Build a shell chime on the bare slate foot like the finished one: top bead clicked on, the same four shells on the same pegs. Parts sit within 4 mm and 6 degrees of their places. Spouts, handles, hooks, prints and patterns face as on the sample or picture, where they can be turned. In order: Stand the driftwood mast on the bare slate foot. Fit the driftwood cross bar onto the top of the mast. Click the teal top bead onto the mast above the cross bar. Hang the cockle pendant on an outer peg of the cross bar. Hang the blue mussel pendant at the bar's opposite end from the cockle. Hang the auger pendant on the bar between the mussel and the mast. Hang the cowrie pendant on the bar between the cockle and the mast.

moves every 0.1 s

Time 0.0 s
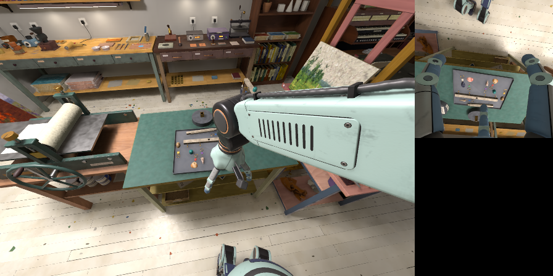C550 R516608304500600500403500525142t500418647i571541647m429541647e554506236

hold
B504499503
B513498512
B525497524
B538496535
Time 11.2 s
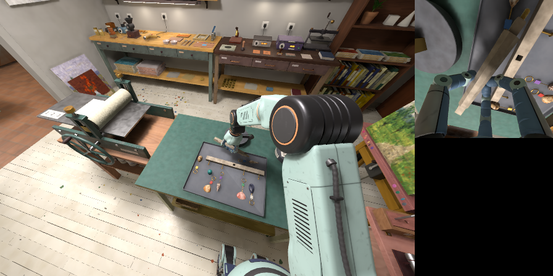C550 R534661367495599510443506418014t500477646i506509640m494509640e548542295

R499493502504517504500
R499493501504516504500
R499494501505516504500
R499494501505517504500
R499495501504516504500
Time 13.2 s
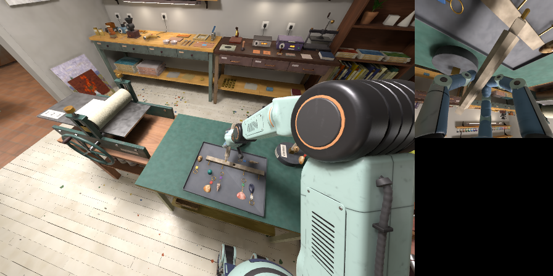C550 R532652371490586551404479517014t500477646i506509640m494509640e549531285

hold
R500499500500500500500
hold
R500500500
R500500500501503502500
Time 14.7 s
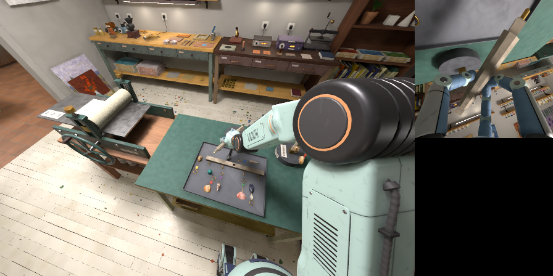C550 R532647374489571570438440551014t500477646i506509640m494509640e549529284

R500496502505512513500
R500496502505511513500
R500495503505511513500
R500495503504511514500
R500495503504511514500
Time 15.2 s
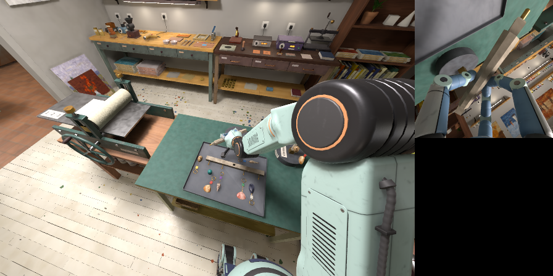C550 R532644375488561578468423555014t500477646i506509640m494509640e549530284

R500495503505511514500
R500495504505510514500
R501495504505510514500
R501495504505510515500
R501496504505509515500
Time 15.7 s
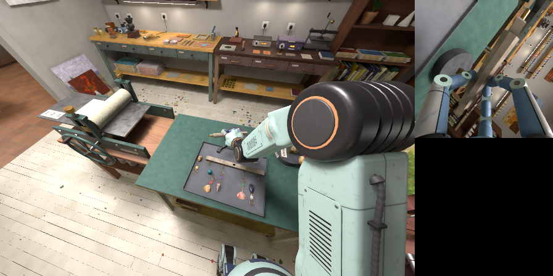C550 R532641378489550586501414551014t500477646i506509640m494509640e548531286

R502496505504509515500
R502495505504509515500
R502495505505509515500
R502495505505508515500
R502495506505508516500
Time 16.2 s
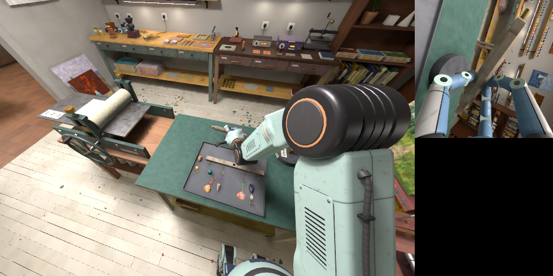C550 R533638381490539591534415540014t500477646i506509640m494509640e548534288

R503496506505508516500
R503496506505508516500
R504495507505508515500
R504496507505507515500
R505497507505507516500
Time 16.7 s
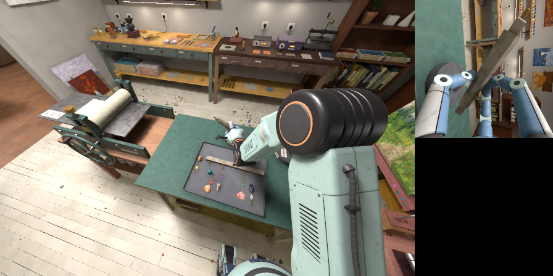C550 R535636384494528596563427526014t500477646i506509640m494509640e547537291

R505497508505507516500
R506497508505507516500
R506497508506506516500
R507497509506506517500
R508498509506506516500
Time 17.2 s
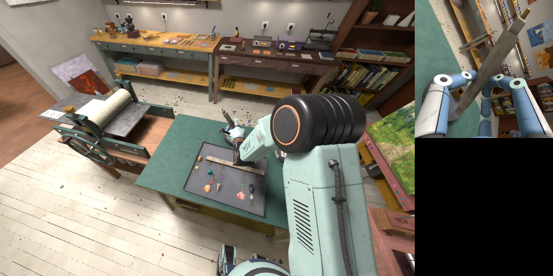C550 R539634389499517599585449510014t500477646i506509640m494509640e547542295

R508498509506506516500
R509498510506506516500
R510498510506506516500
R510500510506506516500
R511500511506506516500
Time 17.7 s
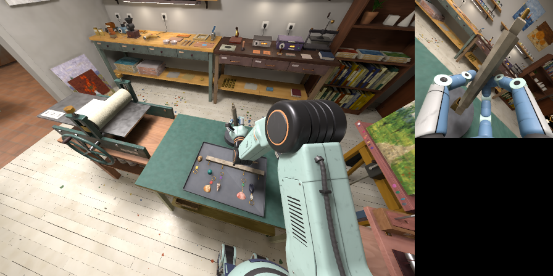C550 R545633395507506600597477495014t500477646i506509640m494509640e548548299

R512501512506506516500
R512502511506506515500
R511503509505505512500
R507502506504503508500
R503502503
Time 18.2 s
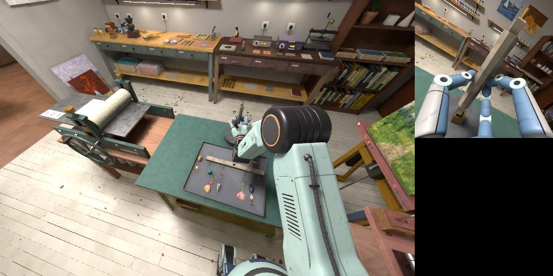C550 R550634399514499599599500486014t500477646i506509640m494509640e548554303

R501500501
hold
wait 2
R501501500
R503501501499498500500
R505501502499496500500
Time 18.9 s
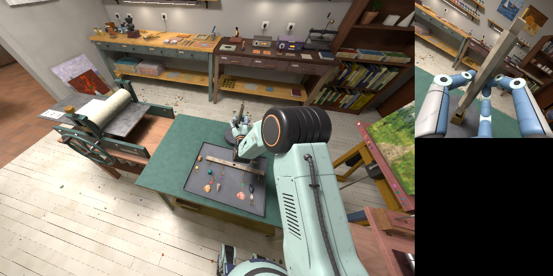C550 R551634400513500599599499487014t500477646i506509640m494509640e549554303

R506502502499496500500
R505503501499497500500
R503504501500497500500
R502504501500497500500
R502505501
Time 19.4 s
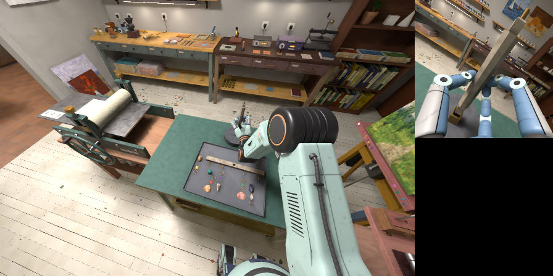C550 R553636401507501600600499493014t500477646i506509640m494509640e553555304

R501505501
R500506500
R500505500
R500505500
R500505500
